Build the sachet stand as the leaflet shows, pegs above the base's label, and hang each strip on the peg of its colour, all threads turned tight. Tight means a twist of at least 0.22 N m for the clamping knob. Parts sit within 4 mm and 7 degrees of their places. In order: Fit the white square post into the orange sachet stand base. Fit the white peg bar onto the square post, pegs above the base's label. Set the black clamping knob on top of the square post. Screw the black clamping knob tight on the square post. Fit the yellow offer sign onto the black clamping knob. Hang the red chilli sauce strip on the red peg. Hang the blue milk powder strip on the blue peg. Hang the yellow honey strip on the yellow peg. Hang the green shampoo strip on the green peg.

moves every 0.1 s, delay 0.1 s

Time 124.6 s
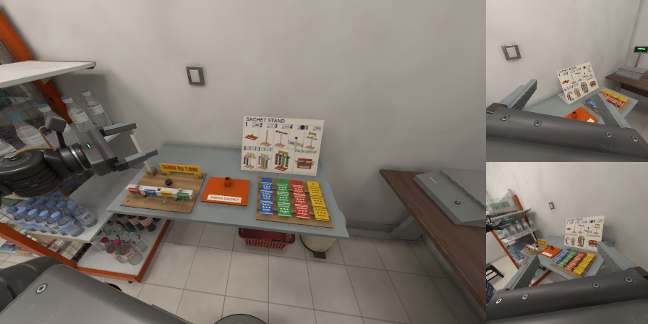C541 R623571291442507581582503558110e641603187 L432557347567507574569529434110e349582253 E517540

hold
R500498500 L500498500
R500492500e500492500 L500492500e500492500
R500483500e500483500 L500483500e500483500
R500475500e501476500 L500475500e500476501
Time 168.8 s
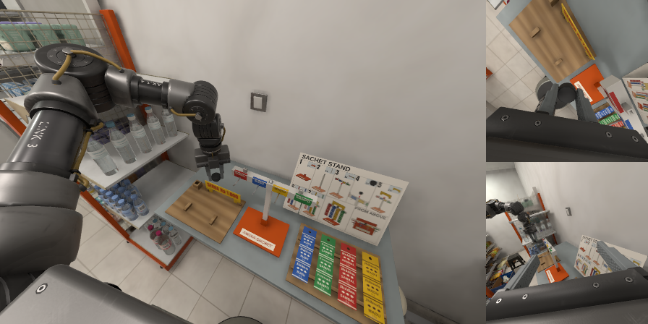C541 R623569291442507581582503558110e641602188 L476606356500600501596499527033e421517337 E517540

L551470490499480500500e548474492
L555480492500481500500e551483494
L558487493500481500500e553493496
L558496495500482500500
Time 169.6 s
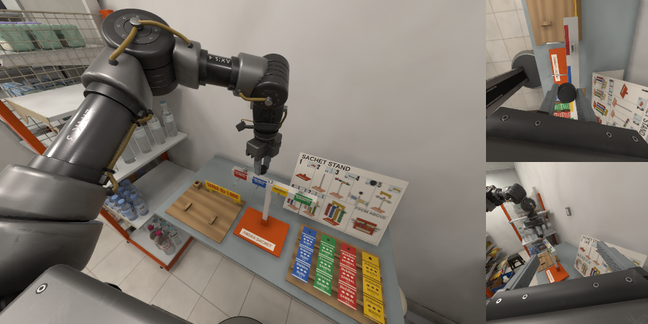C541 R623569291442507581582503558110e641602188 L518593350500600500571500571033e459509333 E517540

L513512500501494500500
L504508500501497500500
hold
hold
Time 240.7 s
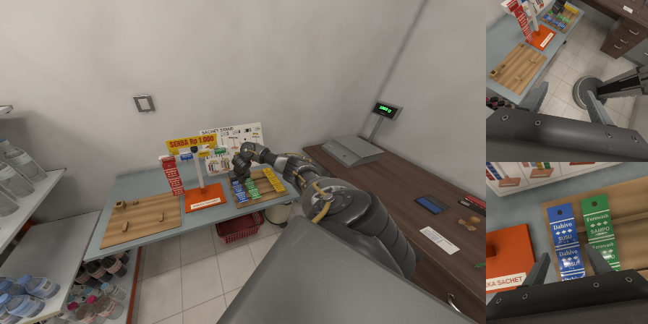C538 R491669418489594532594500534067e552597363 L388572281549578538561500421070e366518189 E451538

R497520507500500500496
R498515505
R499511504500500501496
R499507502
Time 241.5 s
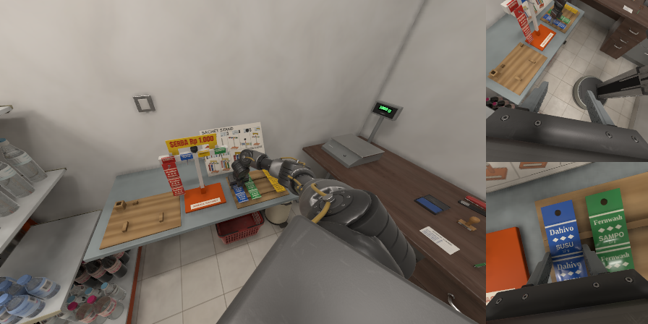C538 R490678421488594533594500534056e547600362 L388572281549578538561500421070e366518189 E451538

hold
hold
R500491500
R500482500502499501500
R499472503506498503500
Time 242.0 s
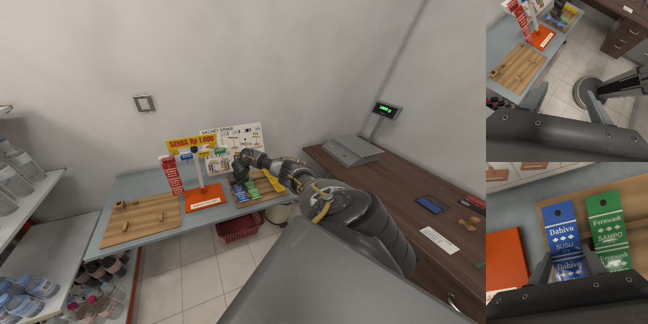C538 R490676421488594532594500534055e547600362 L388572281549578538561500421070e366518189 E451538

R499470504510496505500
R499468507514494507500
R499472506516493508500
R498475504516492510500
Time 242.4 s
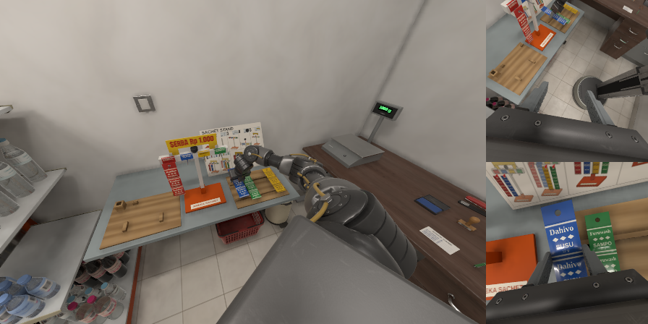C538 R490664423479587545592501540055e557596362 L388572281549578538561500421070e366518189 E451538

R497477500516492510500
R497478497516492511500
R496480494516492511500
R496482489515492512500
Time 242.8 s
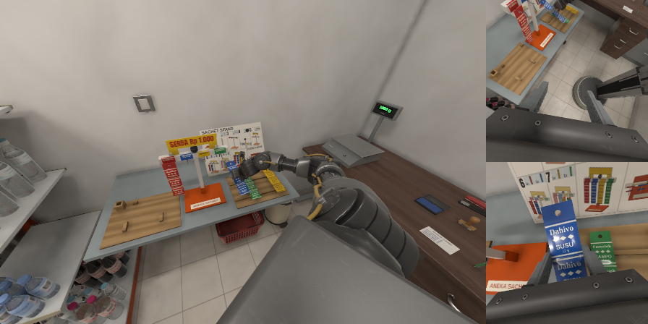C538 R488655423462571560587504550055e572593359 L388572281549578538561500421070e366518189 E451538

R495483485515493513500
R494484479515494513500
R492486474515494514500
R491487468515495514500
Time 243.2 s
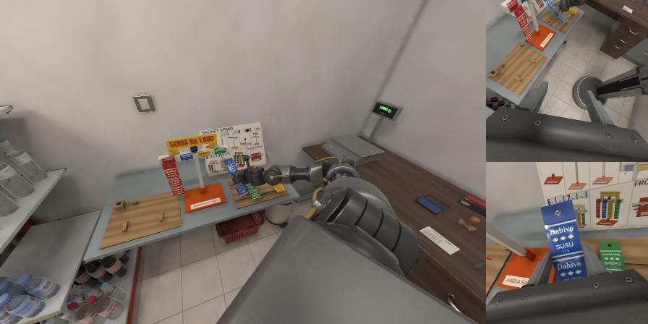C538 R486648416446550567580507559055e583592355 L388572281549578538561500421070e366518189 E451538

R490487464515497515500
R487488460515498515500
R483488457515500515500
R478489455515502514500
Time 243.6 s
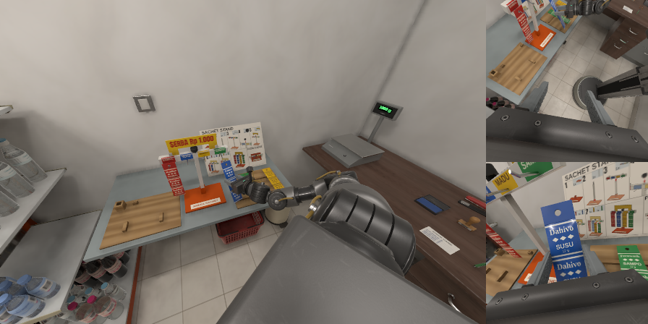C538 R482643401435524572576511565055e586601347 L388572281549578538561500421070e366518189 E451538

R473488456515505513500
R466487461515509511500
R459486468515512509500
R452485478514514506500
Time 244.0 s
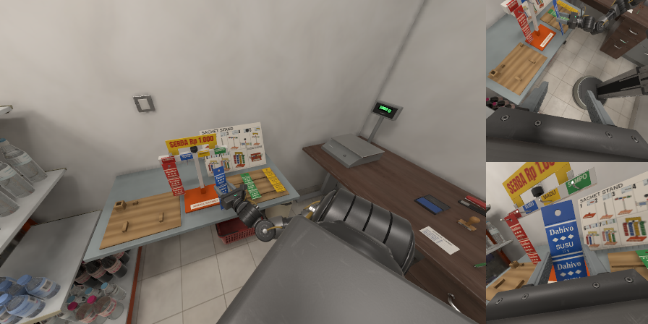C538 R470638385439499580579511560055e576623333 L388571281549579538561500421070e366518189 E451538

R450485488513515503500
R450485497512515501500
R453486504511515500500
R460488511509513500500
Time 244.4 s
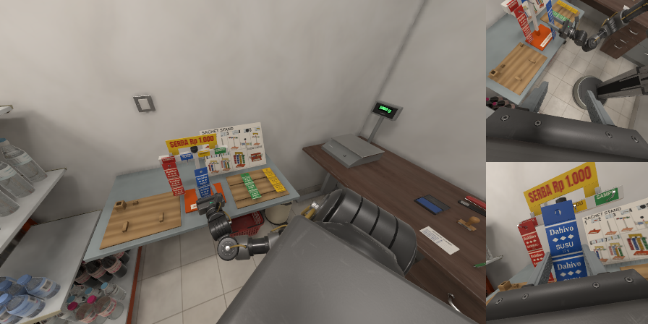C538 R451632381457481588590504544055e545640318 L388572281549578538561500421070e366518189 E451538

R468490514508510499500
R479494515506506499500
R488497512504502500500
R496499507
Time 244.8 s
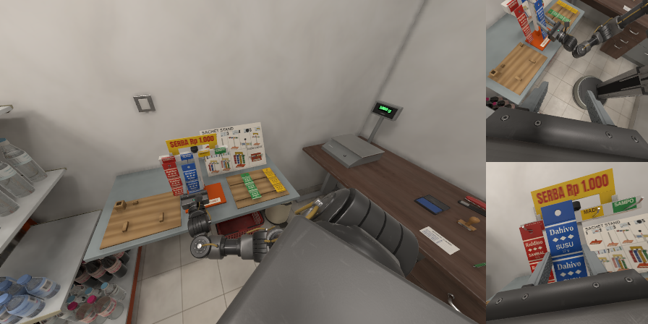C538 R440628386468472591594500533055e522640314 L388572281549578538561500421070e367518189 E451538

R499499503
hold
hold
hold
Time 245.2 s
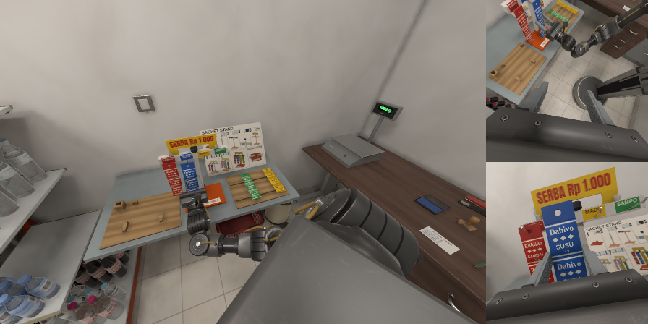C538 R439628388468471590594500533055e519639315 L388572281549578538561500421070e366518189 E451538

R499501504500501500500
R498502508
R496503510
R496504510
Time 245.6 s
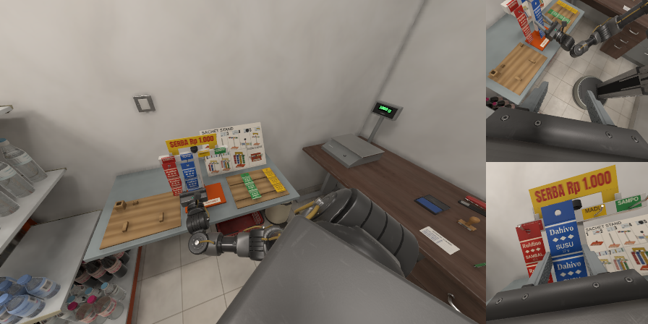C538 R438628390469471590595500532055e518639315 L388572281549578538561500421070e366518189 E451538

R496505510501500500500
R496504511
R496503513501500501500
R496501513
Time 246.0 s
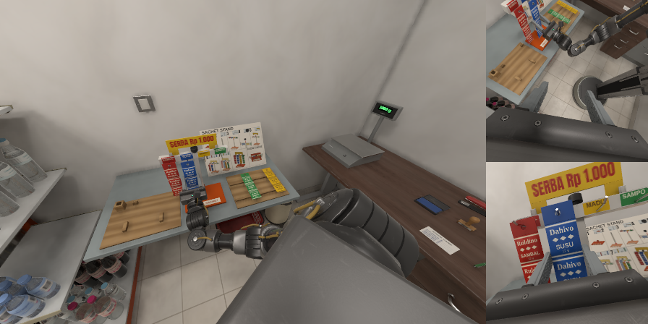C538 R436630394469470590595500532055e515638316 L388572281549578538561500421070e366518189 E451538

R496501513501500500500
R496501511501500500500
R498501507
hold
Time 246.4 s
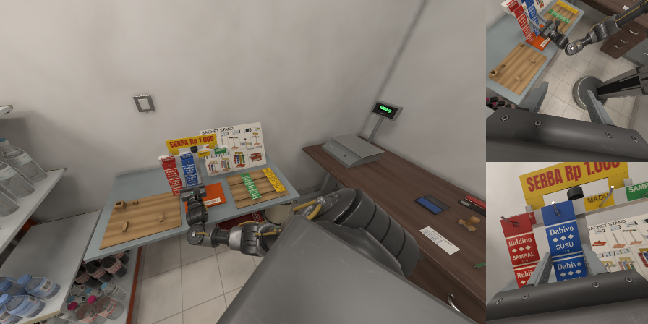C538 R435631399469468590595500532055e511636318 L388572281549578538561500421070e366518189 E451538

hold
hold
R501500500500500500512
hold
hold
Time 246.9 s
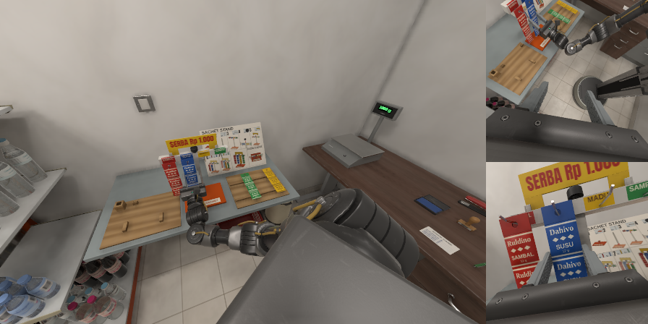C538 R435631399469468590595500532058e511635318 L388572281549578538561500421070e366518189 E451538

R500499499
R501499495
R504500487
R511503481498499499500
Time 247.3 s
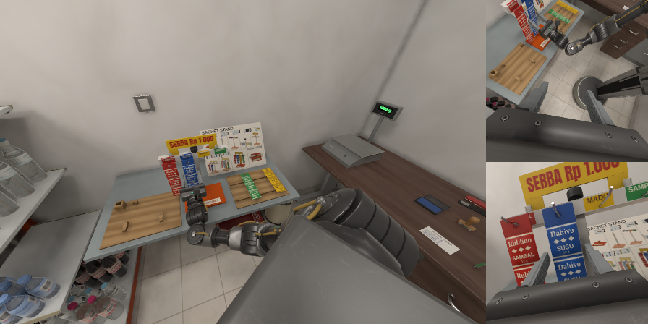C538 R435631398469468590595500532067e511636318 L388572281549578538561500421070e366518189 E451538

R519508480494497498500
R528515488489495497500
R536522501486492497500
R542527513484491497500
